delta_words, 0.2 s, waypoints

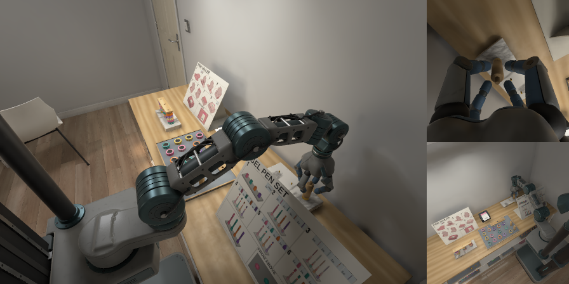R 327 649 515, 0 100 0, -58 0 81, 46, tips 0 -32 157, 33 0 158, 0 33 158, -33 0 157. Base. Camera 757, -3 64 77, 100 5 0

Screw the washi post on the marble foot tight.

R up 1 near 1 ccw 31 close 1t500500500i500500500m500500500r499500500 B500500500
